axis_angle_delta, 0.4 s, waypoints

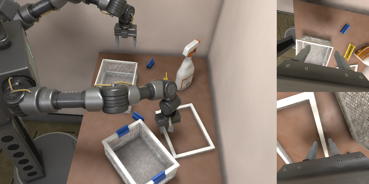R 648 -434 50, 1 0 -100, -100 10 -1, 36. L 616 39 225, 0 -1 -100, 87 -49 1, 80. Base. Camera 251 -1039 1166, 24 60 -76, 93 -37 1

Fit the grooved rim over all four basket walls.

right position: 0.1 -0.1 -1.8; rotation: -0.32 0.73 -0.61 0.8; gripper: 3.2
left position: 0.0 0.0 0.0; rotation: -0.17 0.84 0.52 0.1
base: 0.0 0.0 0.0
